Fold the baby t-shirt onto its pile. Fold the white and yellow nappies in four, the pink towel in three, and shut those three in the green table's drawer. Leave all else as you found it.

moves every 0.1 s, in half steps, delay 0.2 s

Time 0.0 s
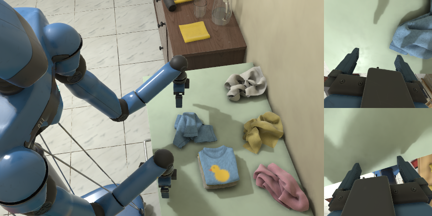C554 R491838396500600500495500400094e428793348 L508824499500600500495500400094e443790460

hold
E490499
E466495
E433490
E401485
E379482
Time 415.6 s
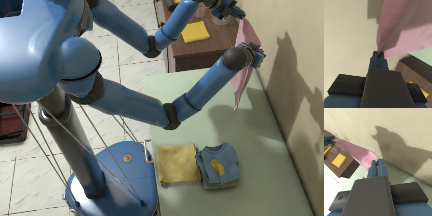C554 R582732479552555566577504436006e497756427 L575732532581558510442581493004e479761522

L500500500500500500500
hold
hold
L500498500500500500500
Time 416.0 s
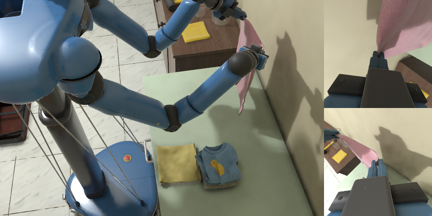C554 R583733479548553570582500443006e498756425 L576733532580558510442581493004e479761522

hold
hold
L498500500
hold
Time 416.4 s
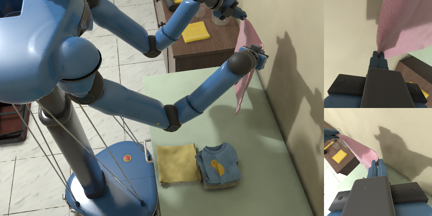C554 R583733479548553570582500443006e497756425 L576733532580559510442581493004e479761522

hold
hold
hold
hold
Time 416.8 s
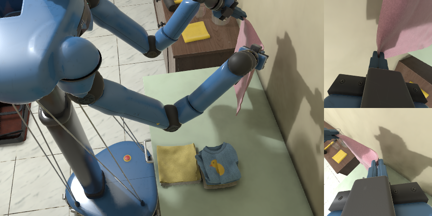C554 R583733479548553570582500443006e497756425 L576733532580559510442581493004e479761522

hold
hold
hold
hold
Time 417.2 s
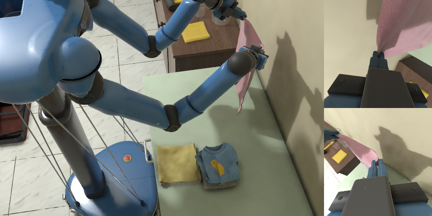C554 R583733479548553570582500443006e497756425 L576733532580559510442581493004e479761522

hold
hold
hold
hold
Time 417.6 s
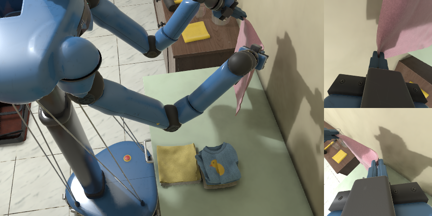C554 R583733479548553570582500443006e497756425 L576733532580559510442581493004e479761522

R486526498503500496500 L484524498499500504500
R470550496507500495500 L470548496499500508500
R457550492 L456550494499500506500
R447536491500498500500 L448538493499500506500
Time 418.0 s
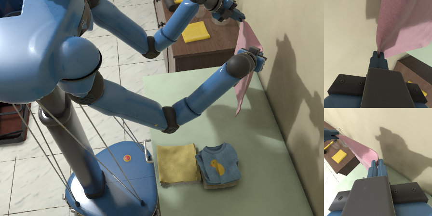C554 R581737479549552570582500443006e495758424 L574737532579560510440580492004e477762522

R441530492496498501500 L441530492
R436526493495500503500 L438526494499500504500
R436526493495500503500 L436526493499500506500
R436526493495500503500 L437526491499500506500
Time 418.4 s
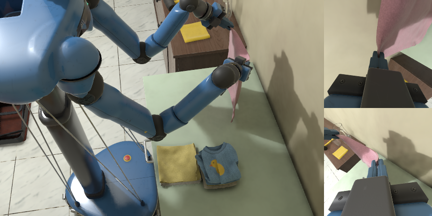C554 R570745477549552570582500443006e484767422 L562745530577563510437578492004e467769521

R437524491495500505500 L437524491499500506500
R437524491493500505500 L437524491499500508500
R437524491494502503500 L437524491499500508500
R439524492494502503500 L439526492499500508500
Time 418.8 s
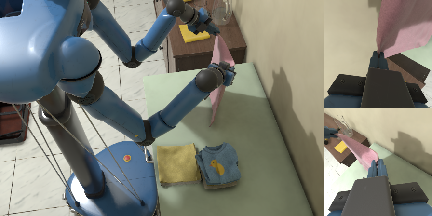C554 R555751475548556568582500443006e473773420 L548751529574566509434575492004e456774520

R442526494493502505500 L442526494499500508500
R444530494493504507500 L444530494499500510500
R450536493491504507500 L450536493498500512500
R456542494491502507500 L456544494498500514500
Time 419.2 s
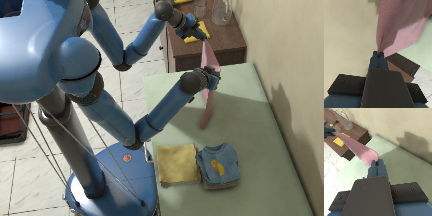C554 R542757473547560564581500441006e462777419 L535757527571570509430571491004e445778519

R460548495489502509500 L460550495498500516500
R460554495486504510500 L462554495498500516500
R462558495486504510500 L462558495500500516500
R462560495486504510500 L462560495498500518500
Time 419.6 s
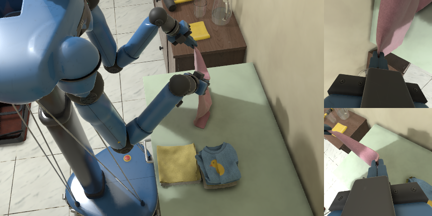C554 R532766472545568558579500439006e451779416 L525767526563577508423564490004e435780518

R460558495488506511500 L462558495498500516500
R460556495488506511500 L460556495498500516500
R458554494491506509500 L458554494498500514500
R456550494491506507500 L456550494498500512500
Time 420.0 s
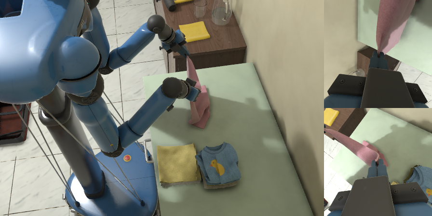C554 R524780471541576549576500435006e442780413 L517780525554584507416554490004e425781518

R454548494491506507500 L454548494498500512500
R454548494493508507500 L452548494498500512500
R452548494493508507500 L452548494498500512500
R454546494493508507500 L454546494498500512500
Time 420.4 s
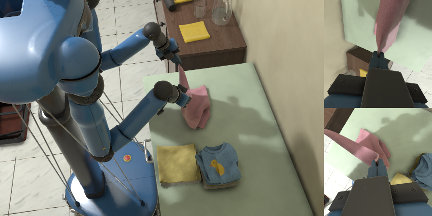C554 R514791470539582542573500432006e433780408 L507791523546589506412546489004e413780517

R456544494493508507500 L456544496499500510500
R456542494493508507500 L456542496499500510500
R456540494493510507500 L456540494499500510500
R456540494493510507500 L456540494499500510500
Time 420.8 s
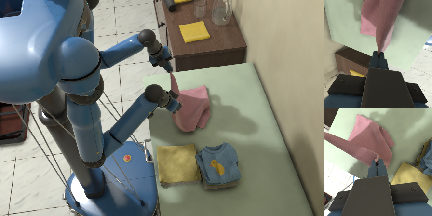C554 R503802468537586534568500427006e424779400 L496803522538592505408538488004e400778517

R456540494493510509500 L456540494498500512500
R456538494495510509500 L458540494498500512500
R460536495495512507500 L460536495499500510500
R462534495493512507500 L462534495499500510500
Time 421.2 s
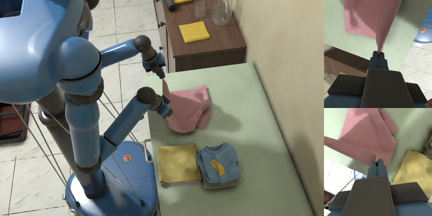C554 R495810467535590528563500422006e422778395 L488810521531595504406532488004e393776517

R466530495495512507500 L466530495499500510500
R472524496497512506500 L472524496499500508500
R484514498 L484514498
R496504499500502502500
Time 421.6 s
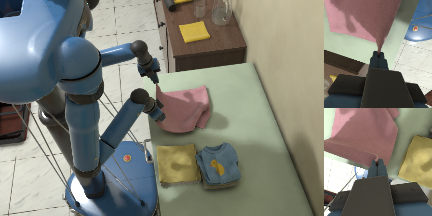C554 R486818466532592520554500416006e422777390 L479818520524597503404525488004e386773517

hold
L500500500
hold
hold
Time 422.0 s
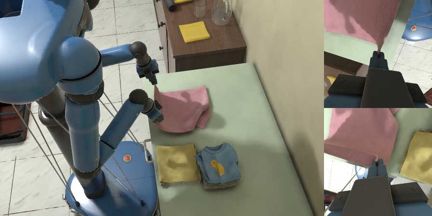C554 R486818466532593520553500415006e422777390 L479819520524597503404524488004e385773517

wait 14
B494500500
B480500500
B464500500
B454500501
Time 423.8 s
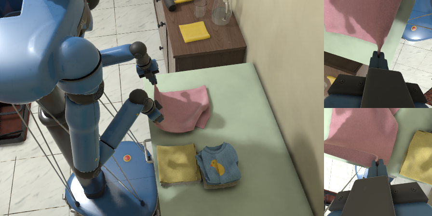C554 R485818466531593520553500416006e421777389 L478819520524597503404524488004e384773517

B452500501
B458500500
B471500500
hold
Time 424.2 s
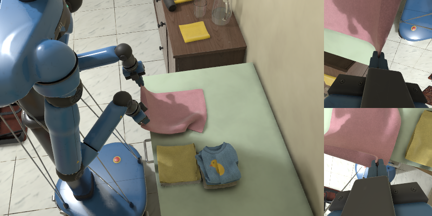C554 R467818464532593520554500416006e404777387 L459819517524597503404524487004e367773514

hold
hold
hold
hold
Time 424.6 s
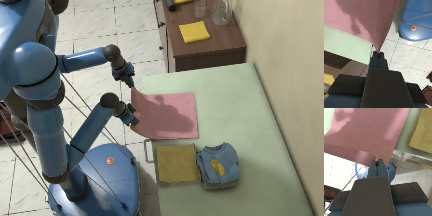C554 R459818463532593520554500416006e396777386 L452819516525597503404525488004e359773514

hold
hold
hold
hold
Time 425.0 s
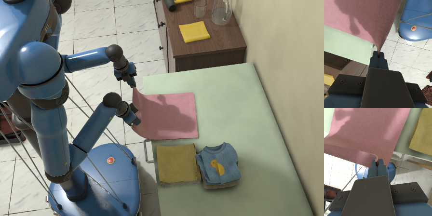C554 R460818463532593520554500416006e397777386 L452819516524597503404524487004e359773514

hold
hold
hold
hold
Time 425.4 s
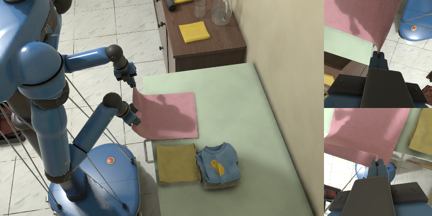C554 R460818463531593520554500416006e396777386 L453819517524597503404524487004e359773514

hold
hold
hold
R508504499497506504500 L508504499500502502500
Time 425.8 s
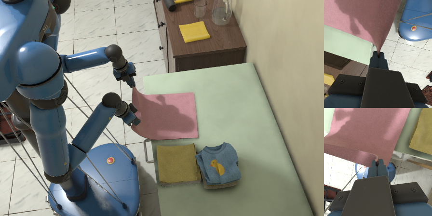C554 R460818463532593520554500416006e396777386 L452819516524597503404524487004e359773514

R512508500497512508500 L516508500499502504500
R516512500495516509500 L522510501501502506500
R520514499495516509500 L524512501501504506500
R522514499495516509500 L526514500499504506500
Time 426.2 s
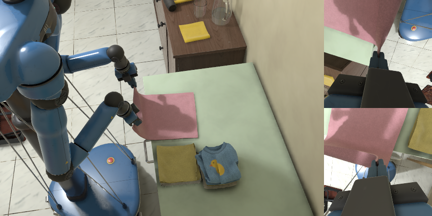C554 R461819463530594518550501413006e398778389 L454820516523597503403523488004e362774513

R524514499495516509500 L526516500499504506500
R528516500495518509500 L530516500501504506500
R530518500494520511500 L534518501501504508500
R536520499496520512500 L536520501499504510500
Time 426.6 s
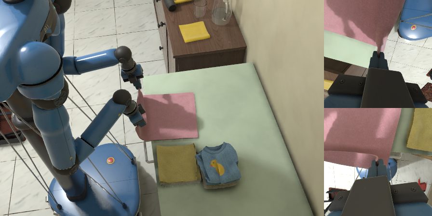C554 R467823463524597510537500407006e403780398 L461823517518598502402519492004e372777514

R540524500496522512500 L540522500499504510500
R538524499496520512500 L540524500499506510500
R536524501498518512500 L536526501499504510500
R532526500498516512500 L532526500499502508500
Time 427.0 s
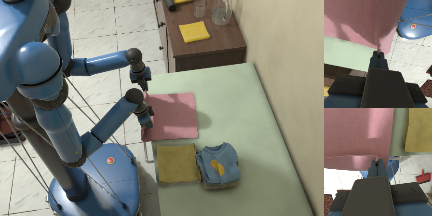C554 R474827462517598504524500403006e408780404 L468828516513599501401513494004e382779514

R530526500498514512500 L530526500501502508500
R528526500499512510500 L528526500501502508500
R526526500499512510500 L526528500499502508500
R522524499499512510500 L524526499499502508500
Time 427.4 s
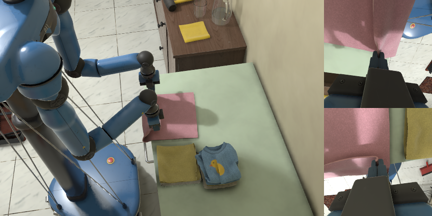C554 R482834463507600501511500401006e417780412 L477834517505600501400505497004e395781514

R518520500499510508500 L520520501499502506500
R510512499499506504500 L510510499
L502502500500500502500
hold
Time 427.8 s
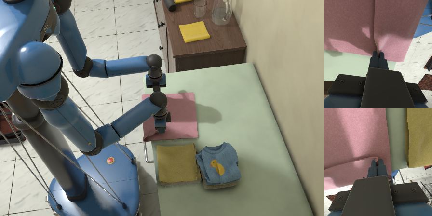C554 R487839463501600500503500400006e422780415 L481839517500600500400500498004e401780514

L498498500
hold
R502500500
R502502500 L504502501
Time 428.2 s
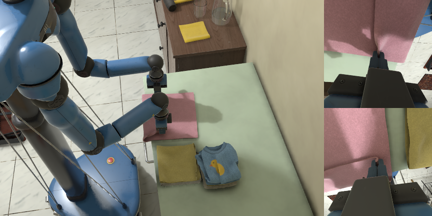C554 R487839462500600500502500400006e422780415 L482840517500600500400500498004e402780514

R500506498 L508506501
R500508498 L510506499
R500506498 L512504500
R501504496500502500505 L512504500500500500510
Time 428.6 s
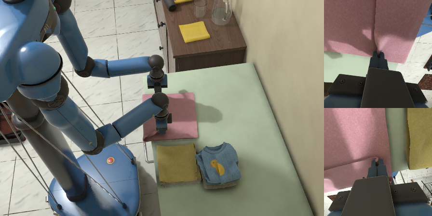C554 R487840462500600500502500400006e422780415 L483840517500600500400500498004e403780514

R499502492 L512502502500500500504
R499500490500500500514 L512500502500500500515
R500498488 L512498500
R500500488500500500514 L510500499500500500525
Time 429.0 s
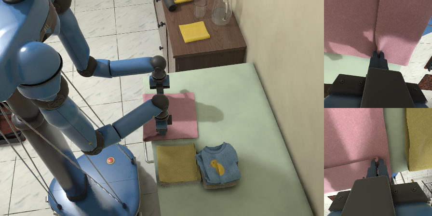C554 R487841461500600500502500400018e422780415 L486841517500600500400500498013e406780514

R500500488 L508500499
R499500490500500500507 L508498501500500500510
R499500492 L506498501
hold
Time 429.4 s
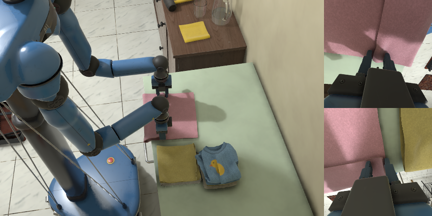C554 R487841458500600500502500400040e421780414 L488841517500600500400500498038e408780514

hold
L500500500
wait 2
R504484499500490500500 L504486501500500498500
R508470499500480498500 L508474499
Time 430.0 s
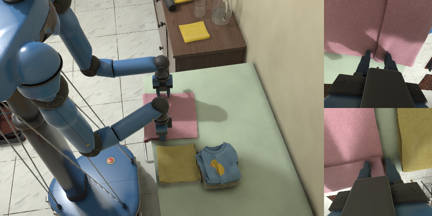C554 R487841458500600500502500400040e421780414 L488841517500600500400500498038e409780514

R510468501501478496500 L510472499500500498500
R508474501500478498500 L510476499500500498500
R512482502500476500500 L514482500
R518488502500472500500 L518488500
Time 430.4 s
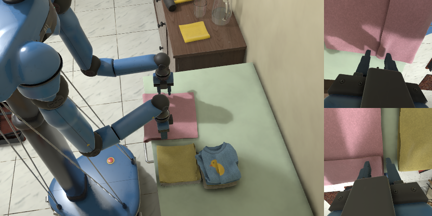C554 R489835458502600500516500401040e421780414 L490836517501600500400501498038e409780514

R522492501498470500500 L524492501
R526492502498470500500 L526494502
R528494502500470500500 L530494502
R532494500500468500500 L532494500
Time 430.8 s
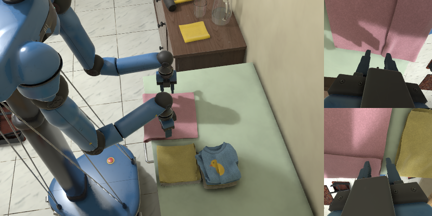C554 R494833458502600500539499408040e425779416 L495834517501600500400501498038e415779515

R534494501500468500500 L532494500
R534494501500468500500 L534494501500500500503
R534496501498468500500 L534496501
R536498501498466498500 L534498501
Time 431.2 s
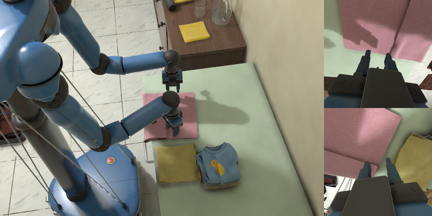C554 R501832458501600500560500420040e431778419 L503833517501600500400501498038e422777515

R534498503500466500500 L532498500
R530498502500466500500 L530498500500500498503
R530500500500466500500 L528500500
R530504500500468500500 L526502500500500500500
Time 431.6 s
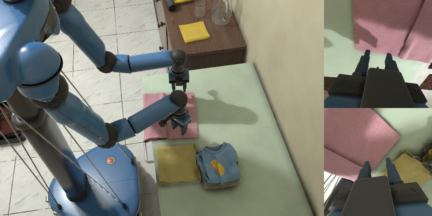C554 R509831459502600500579499439040e437776421 L510832517502600500400502498041e429775515

R532508502500468500500 L526506502500500502500
R532514502498466502500 L526512502
R532516502500464502500 L526516502500500502500
R532516502500466502500 L524516499
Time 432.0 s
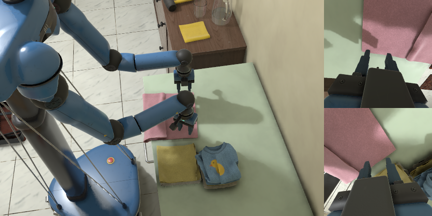C554 R515833459500600500592500461040e444773423 L516834517501600500400501498041e436772515

R530516500500466502500 L522516499500500502500
R526516502500464502500 L522514501
R522514501500466500500 L520512501500500502500
R520512501500468500500 L514510500
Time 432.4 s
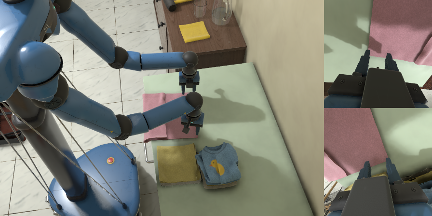C554 R522837459498600500599502487040e451769426 L521838517499600500400499498041e442768515

R512506500500480500500 L508504499
R504500501
hold
hold
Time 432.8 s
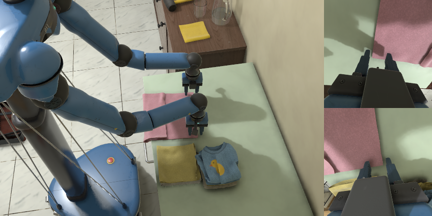C554 R525839459498600499600502503040e454767427 L523839517498600500400498498041e446766515

R498514500 L500514500
R500528500 L500528500
R500524500 L500524500
R500512500 L500512500
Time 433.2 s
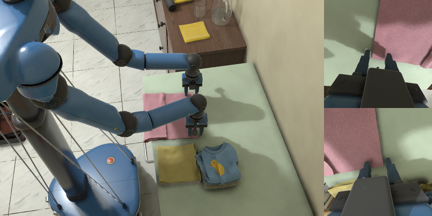C554 R525842459498600499600502502040e455767427 L523842517498600500400498498041e446766515

R500504500 L500506500
R500504500502500500497 L498506500500500500496
R500506500
R498506500500500500491 L498506502500500500490
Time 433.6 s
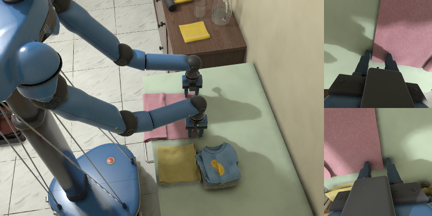C554 R525843459498600500600502502040e455767427 L523843517498600500400498498041e447765515

R496504499 L496504501
R494504499498500500490 L494504501500500500490
R492504499 L492506501500500500490
R492504499500500500490 L492506501500500500490
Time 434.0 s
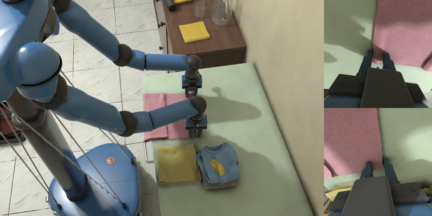C554 R524843459498600500600502502021e455767427 L522843517498600500400498498021e446766515

R490506499500500500490 L488506500
R490506499500500500496 L490506501500500500496
R488506500 L490506501
R488506500 L488506500
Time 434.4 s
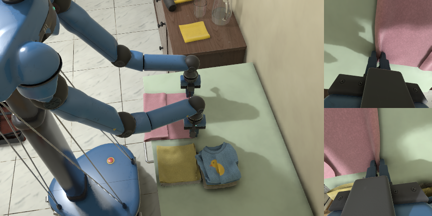C554 R523843459498600500600502502007e453768427 L521843517498600500400498498007e445767515

R488506498 L488506500
R490506499 L490506501
hold
hold
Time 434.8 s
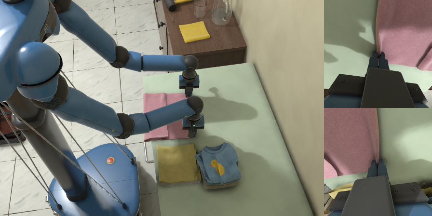C554 R521843459499600500600501502006e451769426 L520843517499600500400499498007e442768515

L496506499
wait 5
R500496500500500498500 L500496500500498498500
R508486501501498496500 L504488501
R516488502501498496500 L510488501501498496500
